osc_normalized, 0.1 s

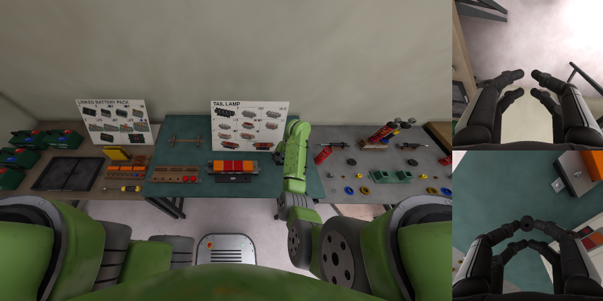R 522 -295 78, 1 0 -100, 63 78 0, 19, tips 18 -18 147, 18 17 146, -18 7 143, -18 -7 143. L 91 587 124, 0 15 -99, -99 -14 -2, 10, tips 18 13 146, 18 -13 146, -18 -13 146, -18 13 146. Base. Head 0 57. Camera 103 0 818, 54 0 -84, 0 -100 0

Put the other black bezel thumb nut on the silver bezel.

[-0.012, 0.140, 0.033, -0.002, 0.003, -0.164, 0.93, 0.000, 0.000, 0.000, 0.000, 0.000, 0.000, 0.000, 0.000, 0.000, 0.000, 0.000, 0.000, 0.000, 0.000, 0.000, 0.000, 0.000, 0.000, 0.84, 0.000, 0.000, 0.000, 0.000, 0.000, 0.000, 0.000, 0.000, 0.000, 0.000, 0.000, 0.000, 0.000, 0.000, 0.000, 0.000, 0.000]
